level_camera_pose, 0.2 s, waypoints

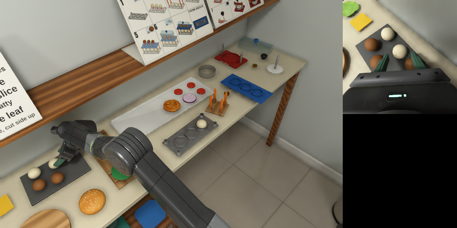R -533 871 642, -70 71 -5, -6 0 100, 62. Base. Camera 935, -4 70 71, 100 5 0
R367718410430571495494500600062 B500500500

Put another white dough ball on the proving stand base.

R367718410429570495494500600062
